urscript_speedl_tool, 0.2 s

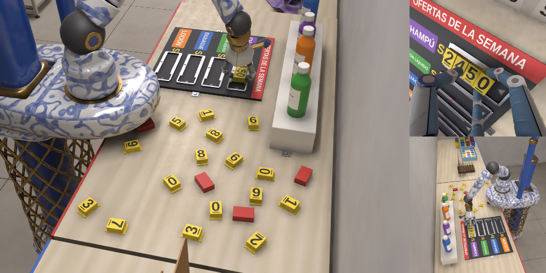R 116 902 1284, 9 92 38, -23 39 -89, 48, tips 0 -39 147, 25 12 149, -26 14 149. Base. Camera 945, 0 68 73, 100 0 0

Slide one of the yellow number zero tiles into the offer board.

speedl(in_tool([-0.002, -0.001, -0.006, 0.00, 0.00, 0.00]), a=5)
rq_move(171)
set_thumb([0.000, 0.000, 0.000])
set_index([0.045, 0.013, 0.010])
set_middle([-0.045, 0.012, 0.010])
set_base([0.000, 0.000, 0.00])
